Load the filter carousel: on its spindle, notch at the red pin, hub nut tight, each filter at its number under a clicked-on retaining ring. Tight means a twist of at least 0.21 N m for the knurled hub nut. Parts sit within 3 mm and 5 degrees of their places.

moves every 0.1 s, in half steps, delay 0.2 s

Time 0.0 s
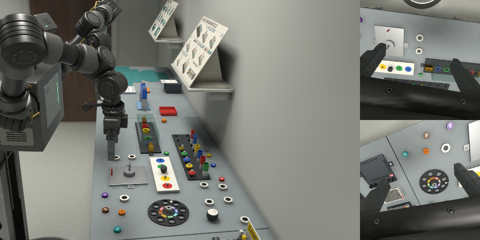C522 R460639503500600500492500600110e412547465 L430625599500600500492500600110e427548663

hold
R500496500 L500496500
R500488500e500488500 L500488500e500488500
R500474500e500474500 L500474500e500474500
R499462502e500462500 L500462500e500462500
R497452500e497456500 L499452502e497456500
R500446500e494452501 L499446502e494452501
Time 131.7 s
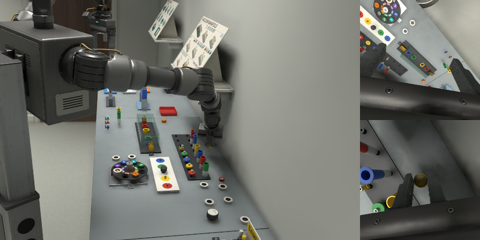C522 R551685625506590544599500486024e530587545 L432582605500600500429500571110e388504651

R422478437500484500500
R414496434499486502500
R414500434499486502500e514488451
R413502436499484502500e513498445
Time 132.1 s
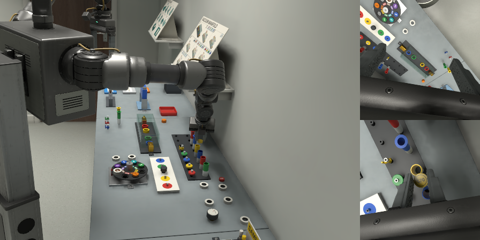C522 R538678615503590544600499496024e535580534 L432582605500600500429500571110e388504651

R413502436500484500500e512510444
R413504433499484502500
R416500433499486502500
R414500434499484502500
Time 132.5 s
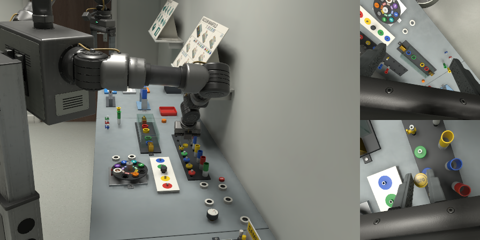C522 R519679600497590544600499507024e538581521 L432582605500600500429500571110e388504651

R413502436500484500500
R414502434500484500500
R414502434500486500500e499514477
R416502435499486502500
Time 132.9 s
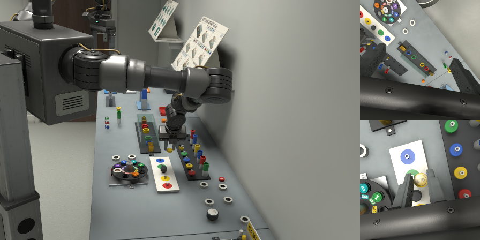C522 R501679587493590543598499518024e539583514 L432582605500600500429500571110e388504651

R415506437499486502500e496538475
R422522440500484500500
R430538446500486500500
R456546465
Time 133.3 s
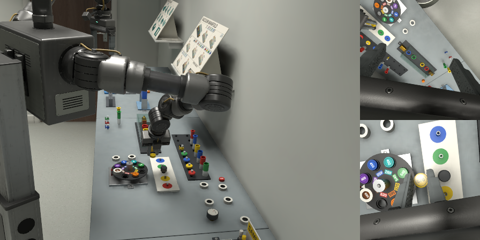C522 R484681574488590542596499528024e538590508 L432582605500600500429500571110e388504651

R479544482500496500500
R494528495
hold
hold
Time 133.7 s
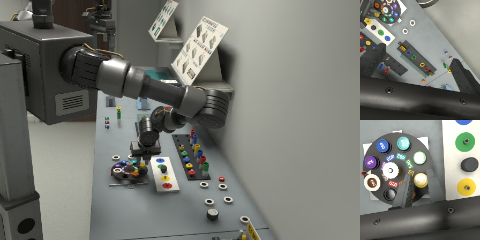C522 R478688569487590542595499532024e536598506 L432582605500600500429500571110e388504651

R500500500
hold
R500506500
R500514500
R500518500
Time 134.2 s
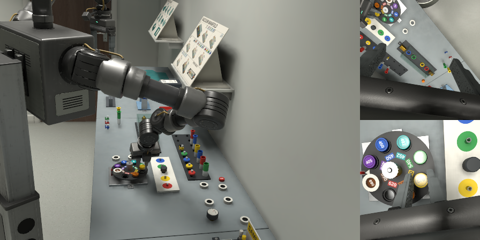C522 R478689569487590542595499532024e536599505 L432582605500600500429500571110e388504651

R500516500
R500512500
R500510500
R500506500
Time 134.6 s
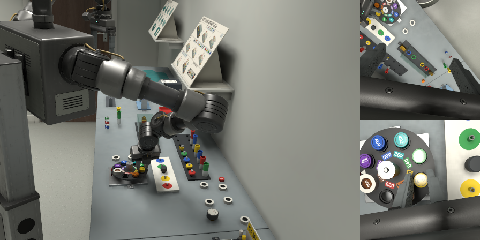C522 R478692569487590542595499532024e535602505 L432582605500600500429500571110e388504651

R500504500
hold
hold
R500502500500500500507
hold
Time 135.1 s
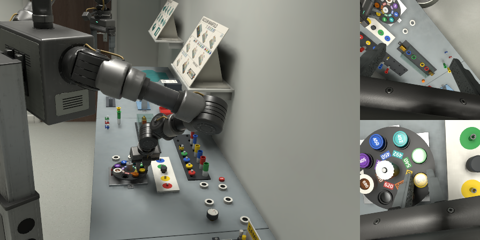C522 R478693569487590542595499532024e535603504 L432582605500600500429500571110e388504651

hold
hold
R500488500
R498466499
R516448502500502500500
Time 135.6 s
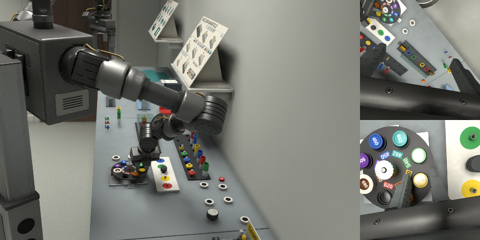C522 R478694569487590542595499532031e535603504 L432582605500600500429500571110e388504651

R544442505
R577456507500504500507e512436467
R601478508500504500500e507446458
R614494507499506502500e502460457
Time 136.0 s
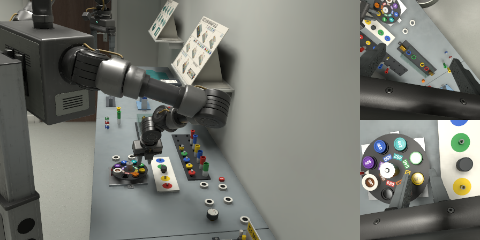C522 R484684569487590542595499531031e537592501 L432582605500600500429500571110e388504651

R618498508e500472460
R617500510500504500500e500478470
R617500510501504498500e500480480
R617500510501506498500
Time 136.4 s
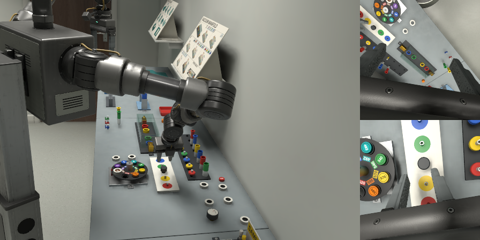C522 R507682571488590542596500528038e538585493 L432582605500600500429500571110e388504651

R616500508500506500500
R617500510
R617500510498504499500
R617500510498506499500
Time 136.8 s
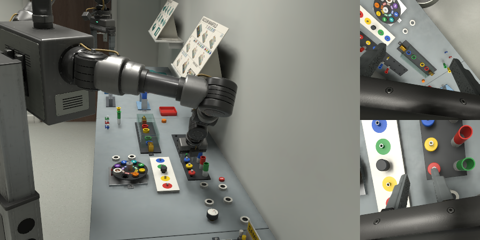C522 R528682572489590543597500525038e538583492 L432582605500600500429500571110e388504651

R617500510
R601520508501504498500
R580552507501506498500
R550574502
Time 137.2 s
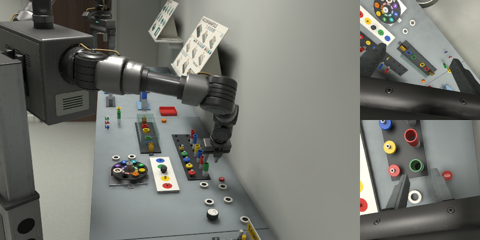C522 R552682574490590543598500522038e538583497 L432582605500600500429500571110e388504651

R523568502
R504548501
R497522500
hold
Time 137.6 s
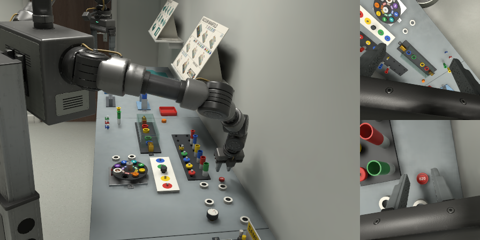C522 R564695575491590543598500520038e537593507 L432582605500600500429500571110e388504651

hold
hold
R501516498
R501528498
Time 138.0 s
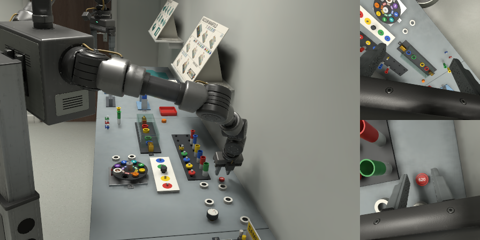C522 R563697575492590543598500520038e537594507 L432582605500600500429500571110e388504651

R498530499
R498518499
R497508500
hold
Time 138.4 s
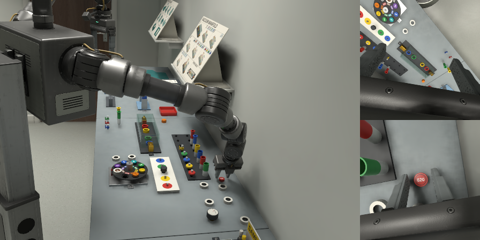C522 R563701575492590543598500520038e537597508 L432582605500600500429500571110e388504651

R500500500
R500500500500500500483
hold
R500500500
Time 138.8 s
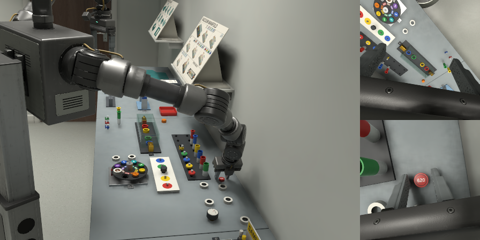C522 R563702575492590543598500520038e536597509 L432582605500600500429500571110e388504651

hold
hold
hold
R497480500
R494456498
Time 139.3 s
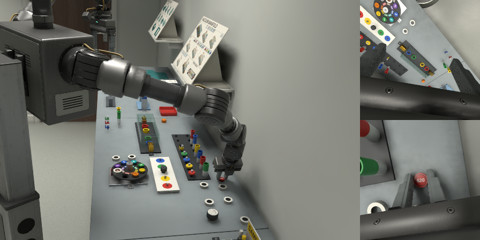C522 R563702575492590543598500520024e536598509 L432582605500600500429500571110e388504651

R481430496500492500500e513442475
R463416493500482500500
R440420490500478500500
R418438487499478502500
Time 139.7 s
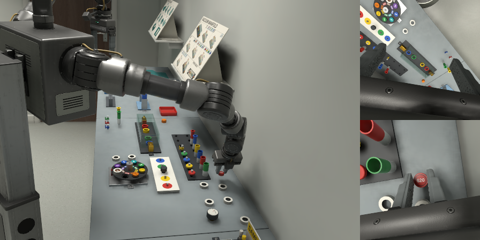C522 R560690574490590543597499525024e538587503 L432582605500600500429500571110e388504651

R403464483499478502500
R397480481500476500500
R394494481500476500500
R391498482499476502500
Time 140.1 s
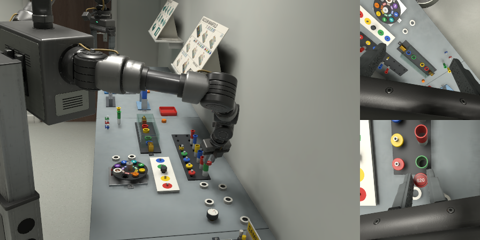C522 R542681571484590541592499539024e538581495 L432582605500600500429500571110e388504651

R391500482499478502500
R393500483500478500500
R391500482500478500500
R394500481499478502500e498520496
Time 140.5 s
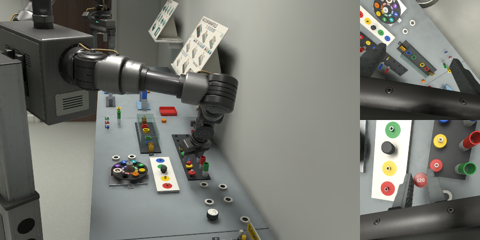C522 R519681568477590537584499554024e538581491 L432582605500600500429500571110e388504651

R394500481500478503500e499518504
R394502481500478500500e500520513
R394500481500478500500e502516524
R394500481500478500500e502520531
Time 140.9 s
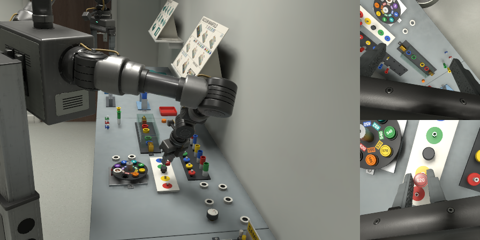C522 R498681564472590533575499566024e538584492 L432582605500600500429500571110e388504651

R393502480499478502500e501524543
R394506481499478502500e499532552
R396516483500476500500e499540559
R405526484500478500500e492552561
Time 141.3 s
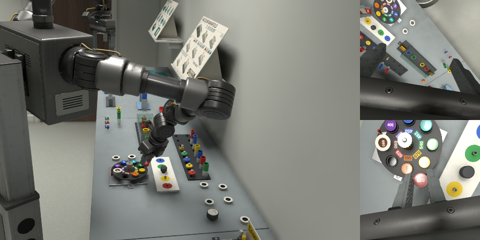C522 R479681560468590529565499576024e538588498 L432582605500600500429500571110e388504651

R431534489500486500500e491550543
R460536493e491542518
R485524496
hold
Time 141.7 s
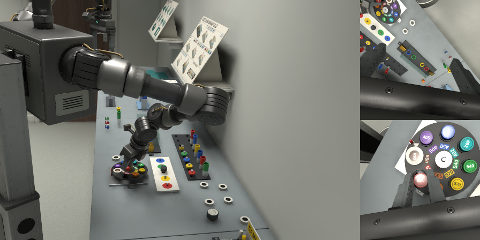C522 R462688558464590524556499583024e536599510 L432582605500600500429500571110e388504651

hold
R500500500
hold
R500506500
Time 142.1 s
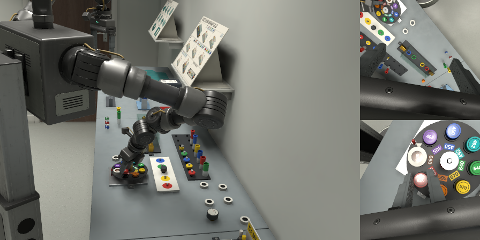C522 R461689557464590525556499583024e536600510 L432582605500600500429500571110e388504651

R500514500
R500520500
R502518501
R502514501
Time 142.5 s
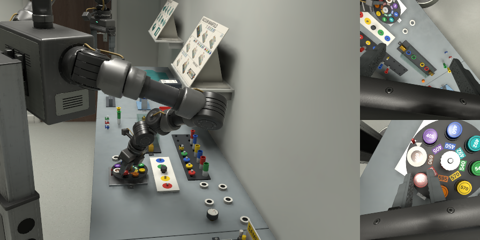C522 R461692557464590525556499583024e535602510 L432582605500600500429500571110e388504651

R500510500
R500506500
hold
R500502500
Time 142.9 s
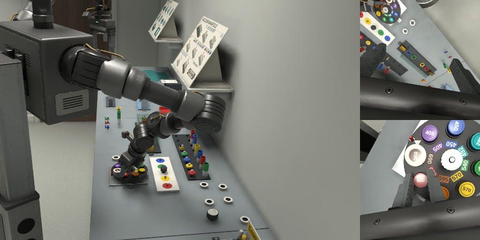C522 R461694557464590525556499583024e535604509 L432582605500600500429500571110e388504651

hold
hold
R500502500500500500510
R500502500500500500507
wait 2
R500490500
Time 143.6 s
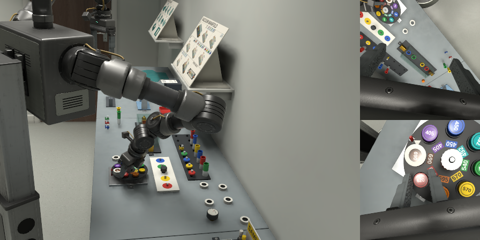C522 R461694557464590525556499583034e535604509 L432582605500600500429500571110e388504651

R498472499
R502452511498506496500
R503438530492518491500
R503444557488528486516e498436638
